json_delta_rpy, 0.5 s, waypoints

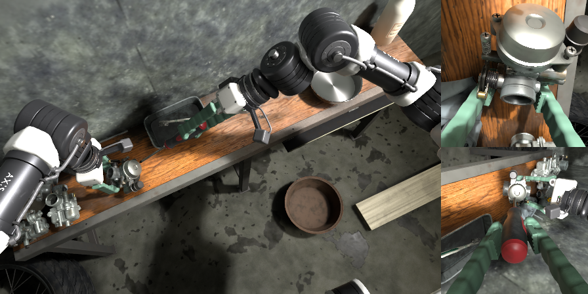R 719 72 191, 15 79 -60, -15 62 77, 26. L 761 315 30, 1 3 -100, -97 22 0, 42. Camera 421 102 805, 35 -11 -93, -42 -91 -5

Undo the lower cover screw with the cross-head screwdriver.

{"right": {"position": {"x": 20.4, "y": 5.2, "z": -16.1}, "rotation": {"roll": 0.3, "pitch": 5.4, "yaw": -4.4}, "grip": 0.00}, "left": {"position": {"x": -0.1, "y": -1.0, "z": -3.5}, "rotation": {"roll": 0.1, "pitch": 0.0, "yaw": 0.1}, "grip": 0.27}}
